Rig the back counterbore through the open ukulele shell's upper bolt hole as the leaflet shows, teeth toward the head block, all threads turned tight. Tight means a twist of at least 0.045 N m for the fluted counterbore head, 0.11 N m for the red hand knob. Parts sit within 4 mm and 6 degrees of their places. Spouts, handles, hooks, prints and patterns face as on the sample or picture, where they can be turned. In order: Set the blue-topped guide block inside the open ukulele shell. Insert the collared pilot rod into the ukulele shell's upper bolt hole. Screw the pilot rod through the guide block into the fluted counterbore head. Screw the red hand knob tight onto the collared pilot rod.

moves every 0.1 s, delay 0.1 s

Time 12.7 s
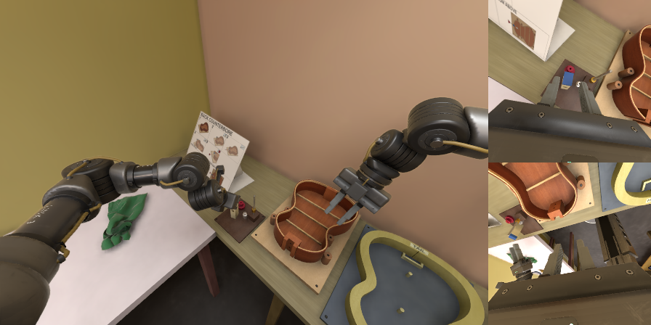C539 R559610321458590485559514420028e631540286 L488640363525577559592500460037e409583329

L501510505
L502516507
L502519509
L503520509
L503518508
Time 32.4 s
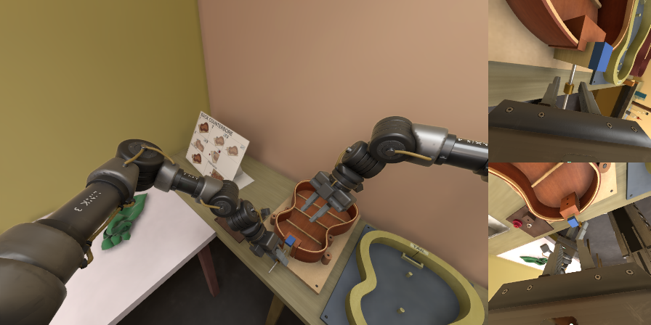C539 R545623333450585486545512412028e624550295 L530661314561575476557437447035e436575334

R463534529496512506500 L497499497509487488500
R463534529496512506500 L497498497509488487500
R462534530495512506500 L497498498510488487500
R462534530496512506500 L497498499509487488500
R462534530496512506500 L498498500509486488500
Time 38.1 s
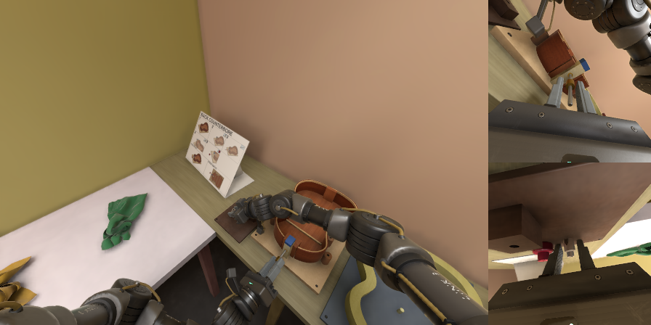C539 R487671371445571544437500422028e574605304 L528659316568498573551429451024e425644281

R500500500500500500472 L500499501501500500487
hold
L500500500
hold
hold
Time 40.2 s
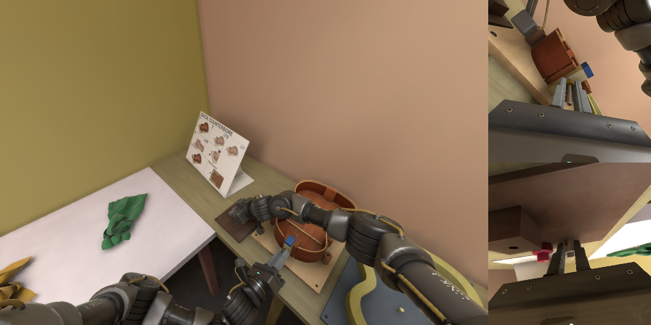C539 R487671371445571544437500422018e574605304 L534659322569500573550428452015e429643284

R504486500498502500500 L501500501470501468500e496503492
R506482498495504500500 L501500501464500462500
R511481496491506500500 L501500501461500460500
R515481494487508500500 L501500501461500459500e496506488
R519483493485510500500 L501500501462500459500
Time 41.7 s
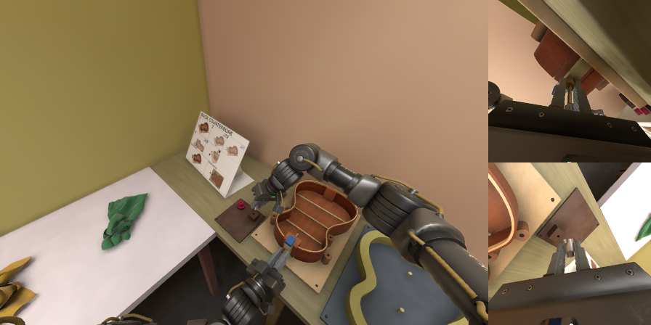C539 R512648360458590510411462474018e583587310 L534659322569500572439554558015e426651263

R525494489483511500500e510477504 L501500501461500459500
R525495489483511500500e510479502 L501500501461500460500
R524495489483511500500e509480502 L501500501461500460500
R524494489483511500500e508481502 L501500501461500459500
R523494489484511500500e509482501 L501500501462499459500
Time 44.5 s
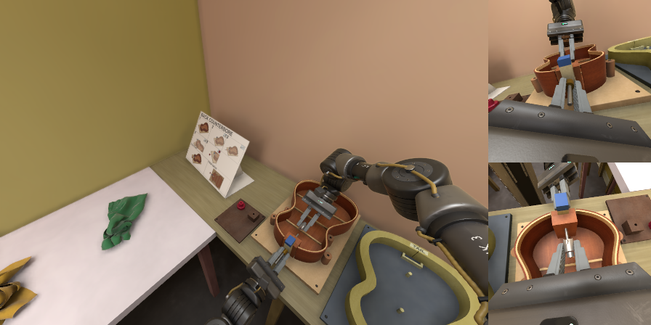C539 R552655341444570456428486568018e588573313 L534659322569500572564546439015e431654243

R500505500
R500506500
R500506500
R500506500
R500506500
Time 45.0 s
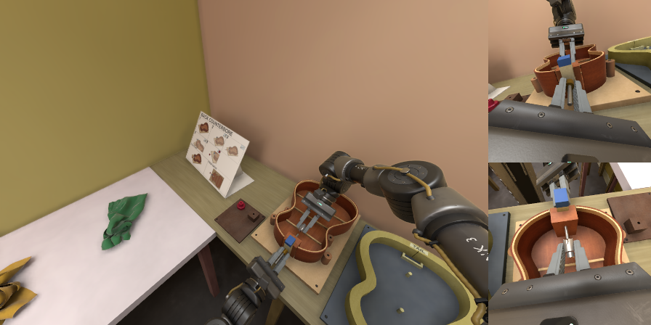C539 R552657341444570456428486568018e587575313 L534659322569500572564546439015e431654243

R500506499
R500506499
R500506500
R499504499
R498502498
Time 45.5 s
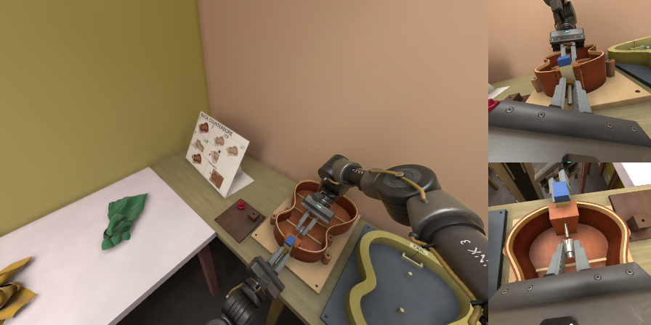C539 R551661341444570456428486568018e586577312 L534659322569500573564546439015e431654243

R497500497
R497500496
R497500496
R497500497
R497500497
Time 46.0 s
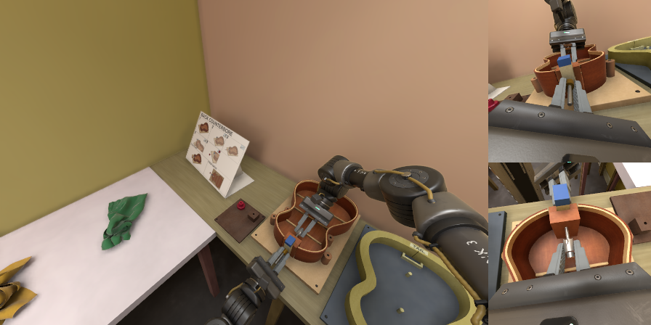C539 R550661339444570456428486568018e588577312 L534659322569500573564546439015e431654243

R496500496
R496500496499500500500
R497500496
R496500496
R496500496
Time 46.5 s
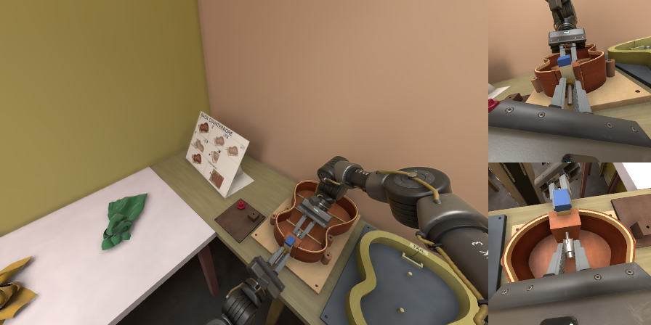C539 R548661337444570455428486568018e590577311 L534659322569500573564546439015e431654243

R497500496
R497500496
hold
hold
L500500501502500502500
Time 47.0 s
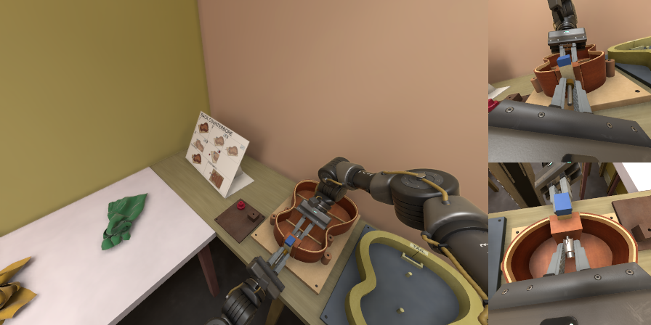C539 R547661336444570455428486568018e592578310 L534659322569500572564546439015e431654242

L500500501510500510500
L501500501519499521500
L501499501528499530500
L501500501534500536500e494499519
L501500501537500539500
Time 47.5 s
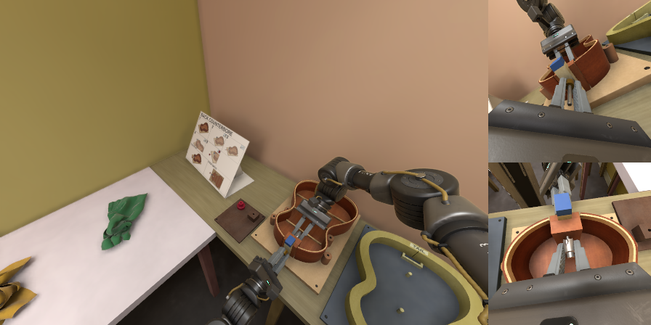C539 R546661336444570455428486568018e592578310 L534659322569500573544580458015e430654245

L501500501539500541500
L501500501538500541500
L501500501538500540500e495497522
L501500501538500540500
L501500501538500540500
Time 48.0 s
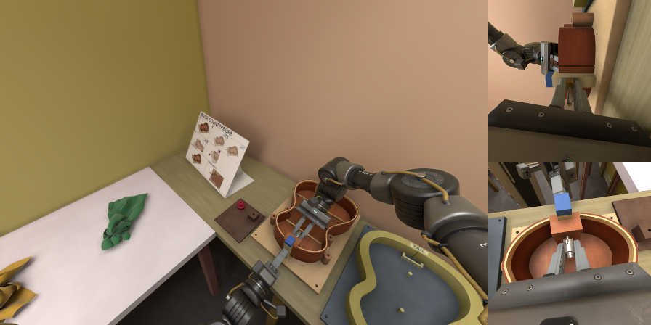C539 R547661336444570456428486568018e592577311 L534659322568500573477595522015e427652254

L501500501538500540500
L501500501538500541500e498495520
L501500501537500540500
L501500501538500540500
L501500501538500540500
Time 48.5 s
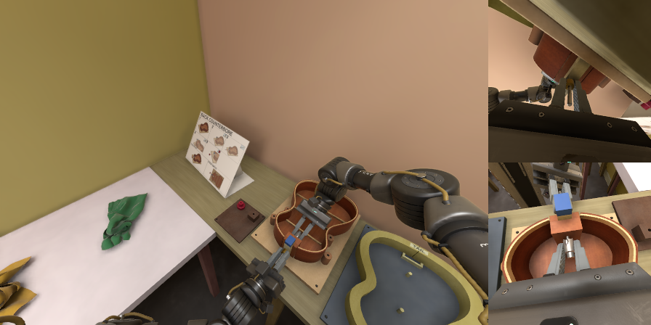C539 R547661336444570455428486568018e592578310 L534659322569500573430526566015e426650264

L501500501538500540500e501495519
L500500501538500540500
L500501501538500540500
L500500501538500540500
L501500501538500540500e504494517
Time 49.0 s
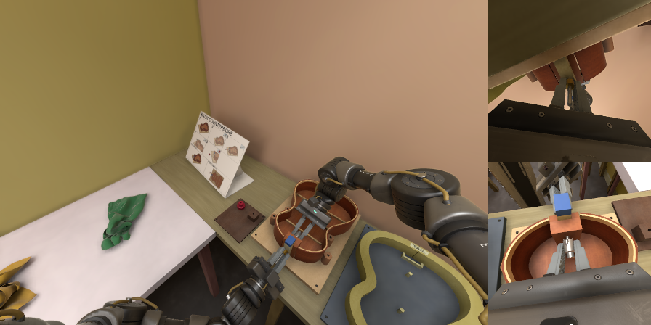C539 R546661336444570455428486568018e592577310 L534659322569500572441442556015e426648272

L500500501538499540500
L500500502538499540500
L500500501538500540500e505494516
L500500501538500540500
R499500499 L501500501539500540500
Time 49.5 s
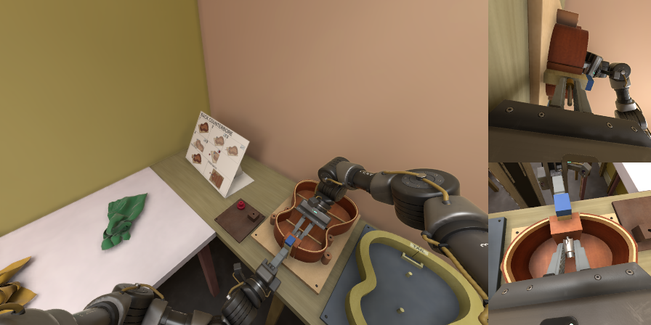C539 R546661336444570455428486568018e592578311 L534659322569500573510401491015e427645279

L501500501538500539500e506493514
L500500501538500539500
L500500501538500540500
L501499501538500540500
L501499501537500539500e508493514
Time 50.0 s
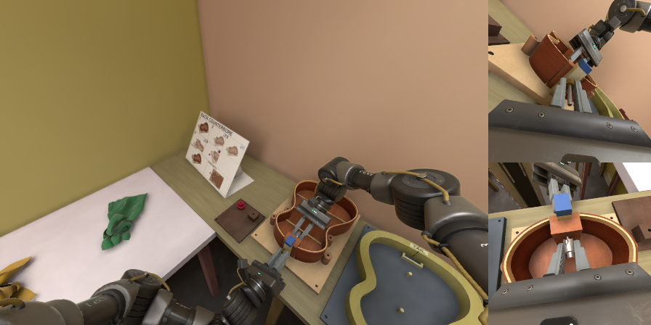C539 R546661335444570455428486568018e592578310 L534659322569500573565456438015e430642286

L500500501533500534500
L501500501527500527500
L501499501516500516500
L501499501506500507500
hold
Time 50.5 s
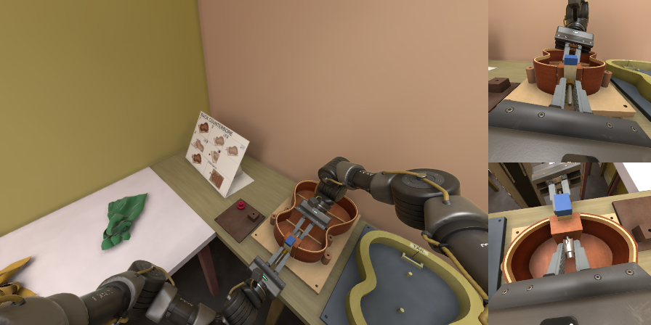C539 R546661335444570455428486568018e592577310 L534659322569500573571518432015e432640290

hold
L501500501500500500510
L501500501499500498500
L500500501490500489500
L500500499480500479500
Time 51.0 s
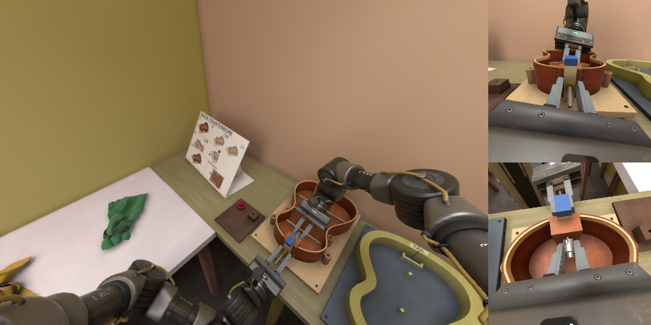C539 R546661335444570455428486568018e592578310 L534659323569500573572516432025e432640290

L499500500471500469500e496504493
L499500500465500463500
L499500500462500460500
L500500499462500459500e494506488
L500500499462500459500
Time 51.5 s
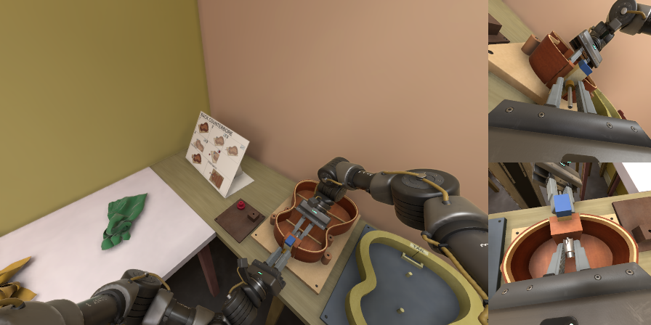C539 R546661335444570455428486568018e592578310 L534659323569500573556437447025e430642286

L500500500462500460500
L500500500461501460500
L500500500461501459500e496505489
L500500500462500460500
L500500500462500460500
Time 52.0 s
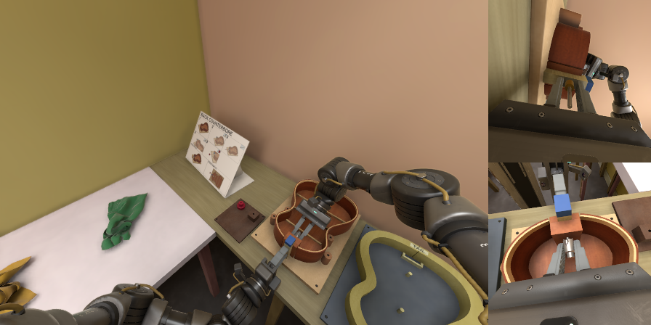C539 R546661335444570455428486568018e592578310 L534659322569500572491401509025e427645279

L500499500462500460500e497505486
L499500500461500459500
L499500500462500460500
L499500500462500460500e498504485
L500500499462500460500
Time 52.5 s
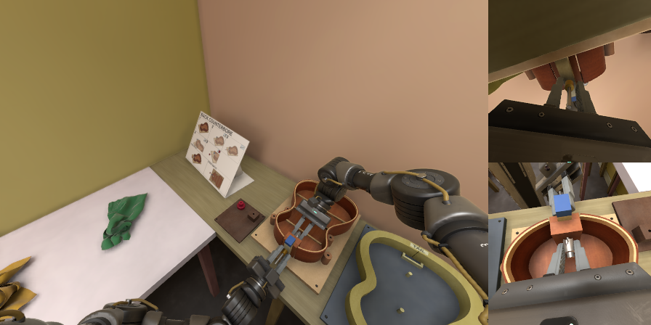C539 R546661335444570455428486568018e592578310 L534659323569500573434457562025e426648271

L500500499462500459500
L500500500462500460500e500505485
L500500500462500460500
L500500500462500459500
L500500500462500459500e501503484
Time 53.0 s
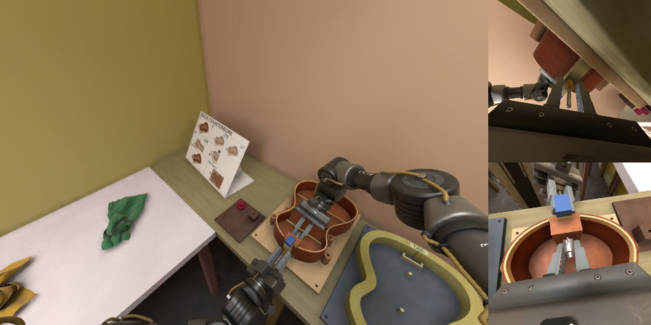C539 R546661335444570455428486568018e592578310 L534659322568500573438553558025e426651263

L500499500462501459500
L500499500462501459500
L500500499462500460500e503503483
L500500500461500460500
L500500500462500460500
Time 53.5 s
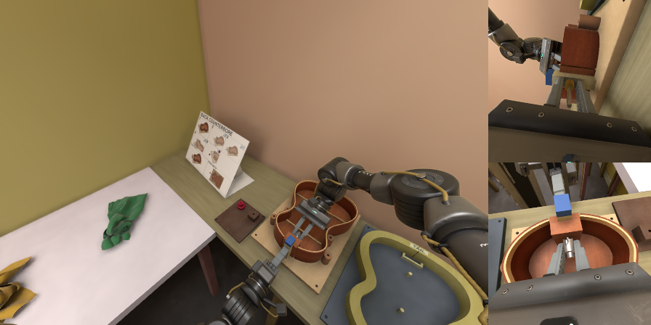C539 R546661335444570455428486568018e592578310 L534659322569500573500600500025e427653254

L500500500462500460500
L499500500462500459500e506502484
L500500500463500460500
L500501500467500465500
L500500500473500472483
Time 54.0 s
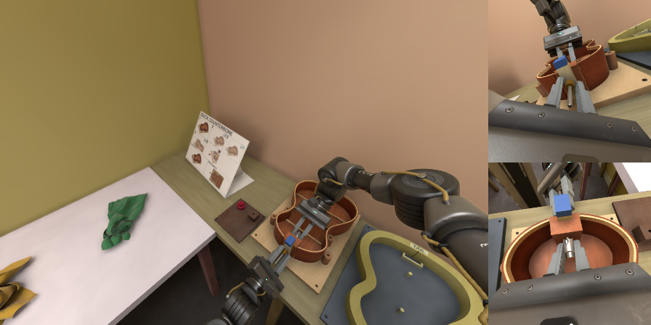C539 R546661335444570455428486568018e592578310 L534659323569500573561555443025e430654245

L500500499483500483500
L500500499492500492500
hold
L500500500500500499500
hold
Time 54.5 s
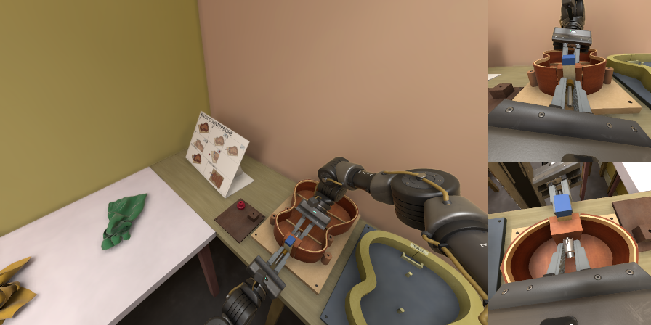C539 R546661335444570455428486568018e592578310 L534659322569500573570527434014e432654240

hold
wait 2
L500499500510500511500e496500508
L500499500521500522500
L499500501531500531500
L500500500536500537500
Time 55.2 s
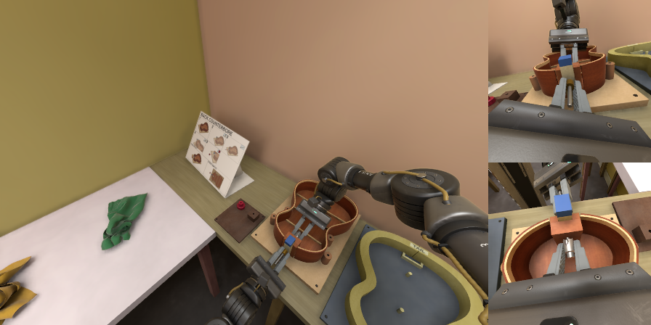C539 R546661335444570455428486568018e592578311 L534659322569501573567540437014e431654243

L500499500538500540500e492498519
L500500500538500541500
L500500500538500540500
L500500500539500540500e494497519
L500500500539500541500
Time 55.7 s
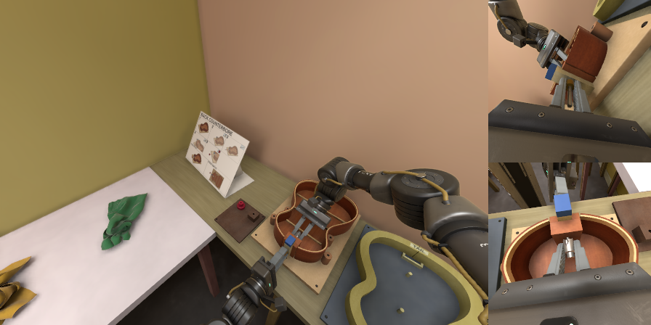C539 R546661335444570455428486568018e592578310 L534659322568500573509599491014e428653251

L500500500538500541500
L500500500538500540500
L500500500539500540500e497496519
L500500500539500541500
L500500500539500541500
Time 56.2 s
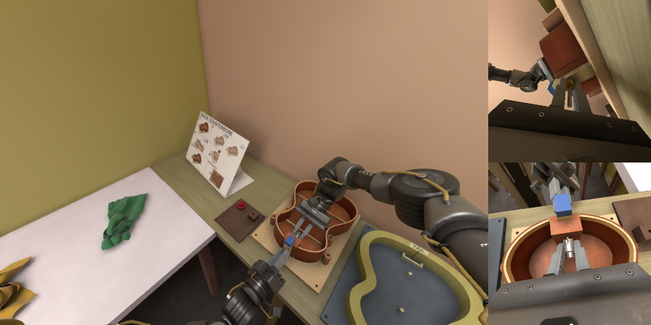C539 R546661335444570455428486568018e592578311 L534659323569500573443563553014e426651261

L500500500538500540500
L500500500538500540500e500495518
L500500500539500541500
L499500500539500541500
L500500500539500540500e502494516
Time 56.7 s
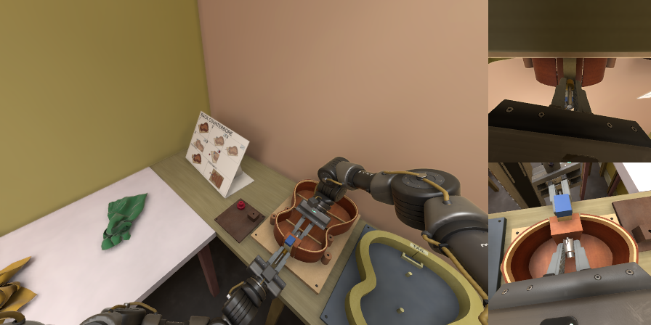C539 R546661335444570455428486568018e592578310 L534659322569500573431467565014e426649270

L499500500539500540500
L499500500538500540500
L500500500538500540500
L500500500539500540500e504494516
L499500500539500540500
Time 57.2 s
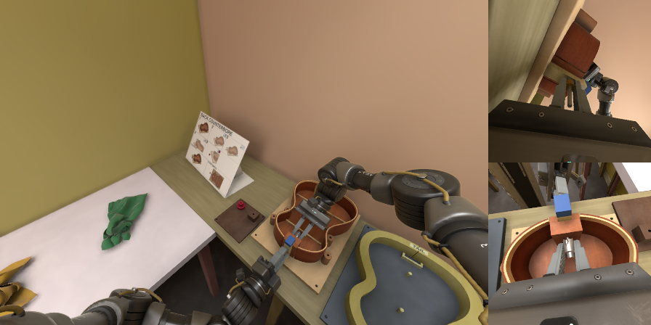C539 R546661335444570455428486568018e592578310 L534659322569500573484403516014e427646277

L499500500539500540500
L500500500539500540500e505494513
L499500500539500540500
L499500500538500540500
L500499500539500540500e507494512
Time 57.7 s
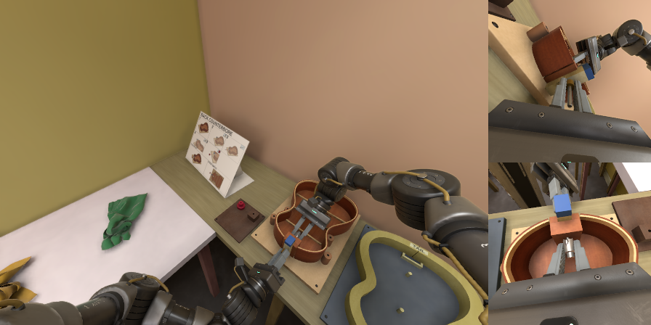C539 R546661335444570455428486568018e592578310 L534659323569500573552429451014e429643285

L500499500538500539500
L500499500533500534500
L500500499527500527500
L499500499516500516500
hold
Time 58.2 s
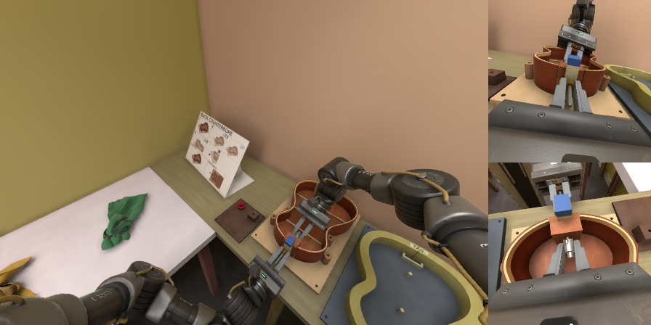C539 R546661335444570455428486568018e592578310 L534659323569500573572511432014e432640290

hold
hold
L500499499500500499510
L500499499498500497500
L500499499490500488500e500500500
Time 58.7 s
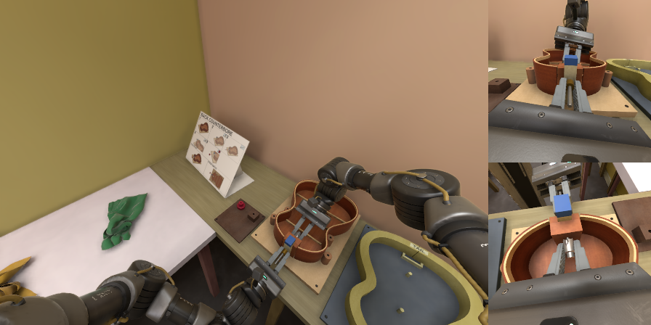C539 R546661335444570455428486568018e592578310 L534659323569500573572518432021e432640290

L500500500480500478500
L500500500470500469500
L500500500464500463500
L500500500462500460500e494506489
L500500500462500459500
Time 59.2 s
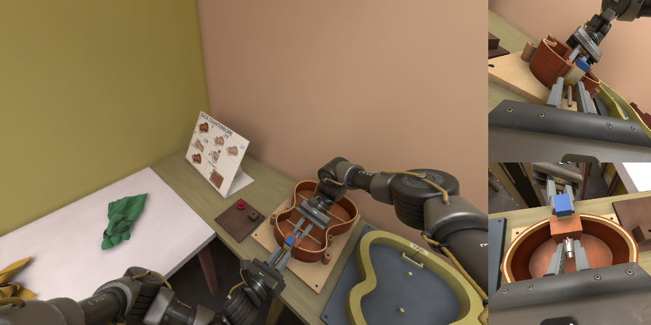C539 R546661335444570455428486568018e592578310 L534659322569500573564452440024e431642287

L500500500461500459500
L500500500461500459500e494505488
L499500500462500459500
L499500500462500459500
L500500500461500459500e496505487
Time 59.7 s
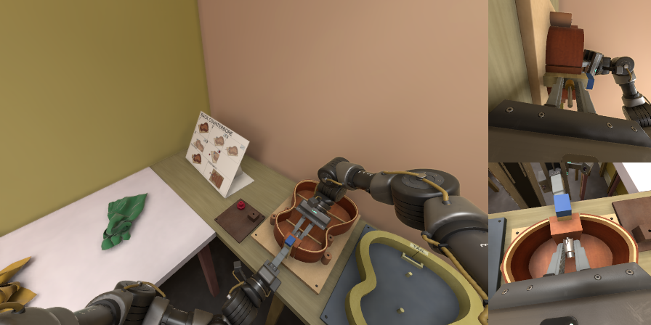C539 R546661335444570455428486568018e592578310 L534659323569500573511401490024e428645280

L500500499461500459500
L500500499462500459500
L500500500462500460500
L500499500467501465500e497504490
L500500500473500471483
